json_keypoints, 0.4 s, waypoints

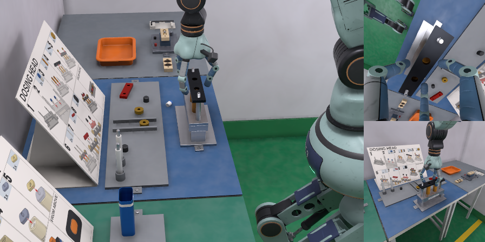R 384 -66 137, -1 0 -100, 100 4 -1, 66, tips 0 -41 146, 35 20 146, -35 20 146. Camera 457 1102 811, -3 -82 -56, -100 3 1
{"arm": {"points": [385.3, -65.1, 257.1, 341.1, -67.4, 137.7, 426.6, -63.7, 136.6], "thumb": [0.0, -41.5, 146.4], "index": [34.9, 20.1, 146.3], "middle": [-35.1, 20.3, 146.0]}}

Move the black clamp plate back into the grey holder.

{"arm": {"points": [385.2, -65.0, 255.7, 345.3, -67.2, 136.2, 422.3, -63.9, 135.3], "thumb": [0.0, -36.5, 146.4], "index": [30.9, 18.1, 146.3], "middle": [-32.2, 18.3, 146.0]}}
